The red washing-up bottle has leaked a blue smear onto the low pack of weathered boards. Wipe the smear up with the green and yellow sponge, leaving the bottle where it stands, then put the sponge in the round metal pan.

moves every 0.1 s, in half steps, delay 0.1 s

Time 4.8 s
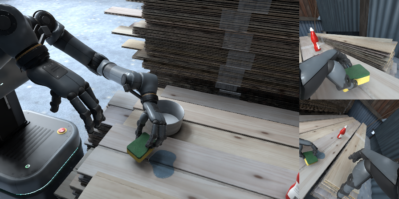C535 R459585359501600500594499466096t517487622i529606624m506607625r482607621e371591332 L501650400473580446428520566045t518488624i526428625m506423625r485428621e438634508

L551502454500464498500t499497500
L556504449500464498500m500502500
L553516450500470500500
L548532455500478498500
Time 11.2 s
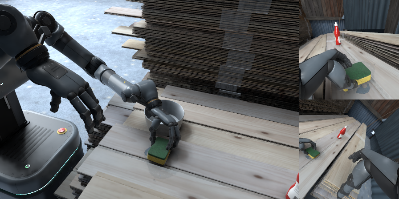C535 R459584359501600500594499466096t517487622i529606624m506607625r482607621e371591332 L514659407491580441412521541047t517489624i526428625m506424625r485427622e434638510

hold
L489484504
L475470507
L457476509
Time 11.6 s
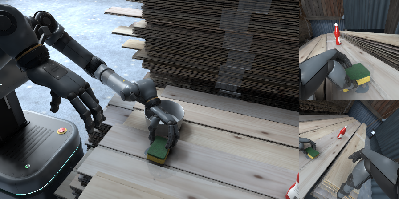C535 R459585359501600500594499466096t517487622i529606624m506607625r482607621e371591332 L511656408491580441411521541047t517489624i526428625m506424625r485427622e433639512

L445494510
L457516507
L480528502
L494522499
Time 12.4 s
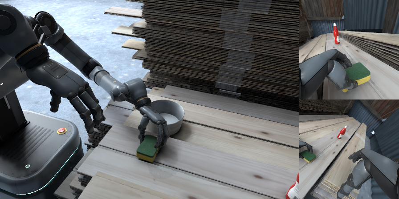C535 R459584359501600500594499466096t517487622i529606624m506607625r482607621e371591332 L504659409491580441411521541046t517489624i526428625m506424625r485427622e428643515

L510502488
L507502492
hold
L502502500
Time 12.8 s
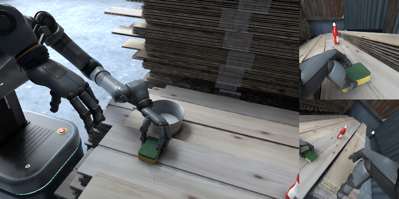C535 R459584359501600500594499466096t517487622i529606624m506607625r482607621e371591332 L505659407491580441412521542046t517489624i526428625m506424625r485427622e430642513

hold
hold
hold
hold
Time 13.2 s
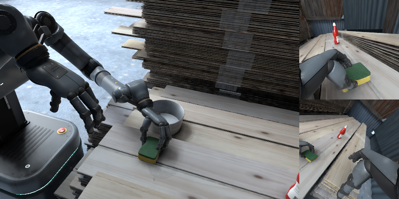C535 R459584359501600500594499466096t517487622i529606624m506607625r482607621e371591332 L505659407491580441411521542046t517489624i526428625m506424625r485427622e430642512

hold
hold
L501482504
L503464512
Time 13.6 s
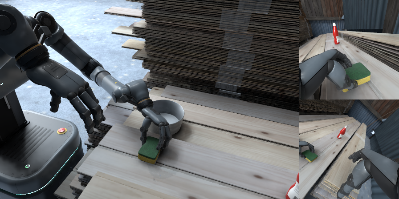C535 R459584359501600500594499466096t517487622i529606624m506607625r482607621e371591332 L505658407491580441411521542046t517489624i526428625m506424625r485427622e430642512

L507452531
L512450555
L516460574504494499500
L518472584510486500500e495488554
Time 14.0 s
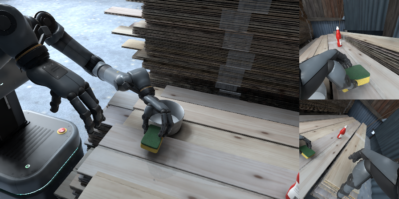C535 R459585359501600500594499466096t517487622i529606624m506607625r482607621e371591332 L508648418493581441411521540046t517489624i526428625m506424625r485427622e431639521

L518478584512480499500e492490547
L517480580514474499500e490494537
L515482577516472499500
L514484575516474499500
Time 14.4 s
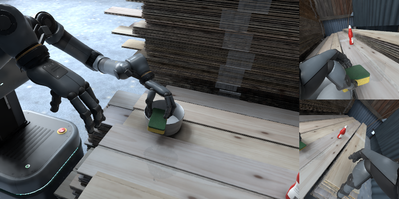C535 R459585359501600500594499466096t517487622i529606624m506607625r482607621e371591332 L511644434502586448405518527046t517489624i526428625m506424625r485427622e429638528

L516484572516476499500
L515486568514478499500
L512492555510484500500
L508500539506490499500
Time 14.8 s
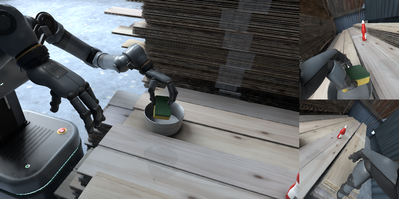C535 R459585359501600500594499466096t517487622i529606624m506607625r482607621e371591332 L515641450511590459402517511046t517489624i526428625m506424625r485427622e428637534

L504502520
hold
L500500500
hold
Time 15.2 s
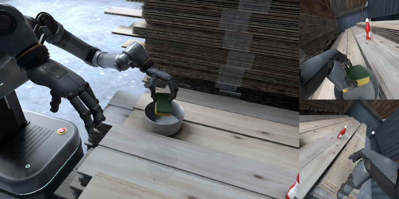C535 R459585359501600500594499466096t517487622i529606624m506607625r482607621e371591332 L516641454513591461402518509046t517489624i526428625m506424625r485427622e426636536

L500504500
L498522498
L493542497
L493560497
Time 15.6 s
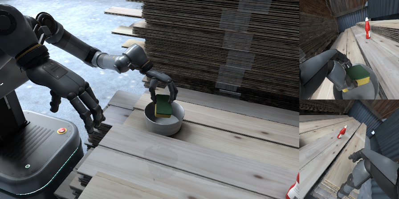C535 R459585359501600500594499466096t517487622i529606624m506607625r482607621e371591332 L515644454513591461402518509046t517489624i526428625m506424625r485427622e426637536

L497570497
L500570498
L500562500t500496500i500499500r500501499
L498548500t500499500i500495501m500498500r500497500
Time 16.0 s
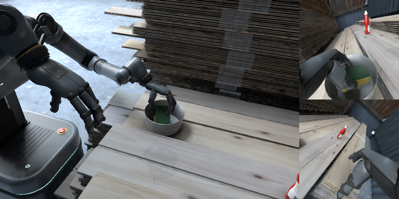C535 R459585359501600500594499466096t517487622i529606624m506607625r482607621e371591332 L515659454513591461402518509046t517489624i526428625m506424625r485427622e421641535

L500532500t500504500i501488501m500491500r499489500e494504501
L500516500t500507500i502484500m500487500r499487500
Lt499507499i501486499m500488499r499486499
Li501489498m500492499
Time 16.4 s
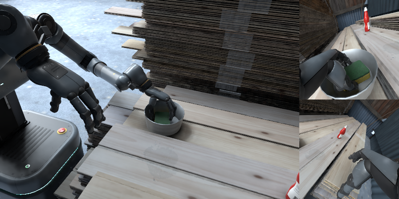C535 R459585359501600500594499466096t517487622i529606624m506607625r482607621e371591332 L515665454513591461402518509064t517494624i527414625m506413625r484415622e419643535

Lt500502500i500496500m500497500r500496500
L500496500i500501500m500501500
L500480500i500502500m500501500
L500460500t500503500i500498500m500498500r500497500
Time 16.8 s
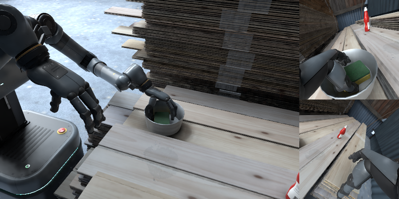C535 R459585359501600500594499466096t517487622i529606624m506607625r482607621e371591332 L515664454513591461402518509072t517497624i528409625m506409625r483409621e419643535

L500438500t500509500i501491500m500491500r499491500
L500422500t500510500i501491500m500490500r499490500
L496412501
L491410504i500498500
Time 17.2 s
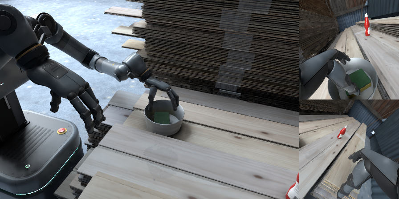C535 R459585359501600500594499466096t517487622i529606624m506607625r482607621e371591332 L514647454513591461402518509091t517507624i528400625m506400625r483399621e424639536

L475414509
L461422517
L447436522e494484530
L440452523
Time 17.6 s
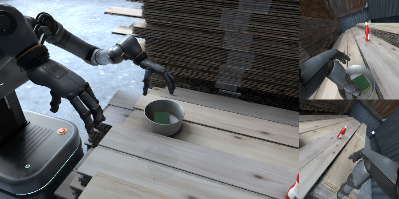C535 R459585359501600500594499466096t517487622i529606624m506607625r482607621e371591332 L508632456513591461402518509092t517508623i529399625m506399625r483399621e425636538

L447466522
L461480517
L477492509
hold
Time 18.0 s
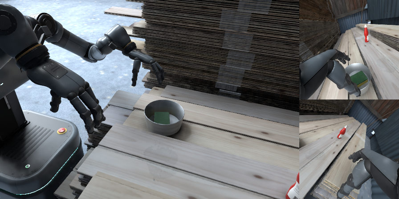C535 R459585359501600500594499466096t517487622i529606624m506607625r482607621e371591332 L498625460513591461402518509092t517508623i529399625m506399625r483399621e422635544

hold
hold
hold
hold
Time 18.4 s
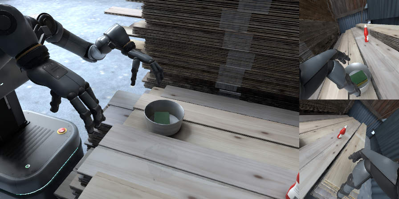C535 R459585359501600500594499466096t517487622i529606624m506607625r482607621e371591332 L497625461513591461402518509092t517508623i529399625m506399625r483399621e421635544

hold
hold
hold
hold
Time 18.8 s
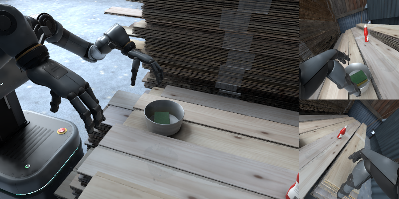C535 R459585359501600500594499466096t517487622i529606624m506607625r482607621e371591332 L497625461513591461402518509092t517508623i529399625m506399625r483399621e421635544

hold
hold
hold
hold
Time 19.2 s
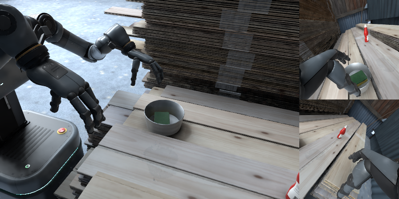C535 R459585359501600500594499466096t517487622i529606624m506607625r482607621e371591332 L497625461513591461402518509092t517508623i529399625m506399625r483399621e421635544

hold
hold
hold
hold
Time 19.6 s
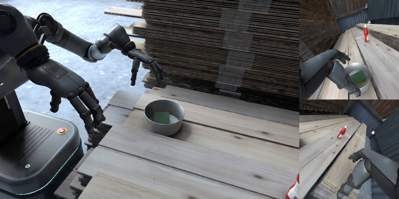C535 R459585359501600500594499466096t517487622i529606624m506607625r482607621e371591332 L497625461513591461402518509092t517508623i529399625m506399625r483399621e421635544

done
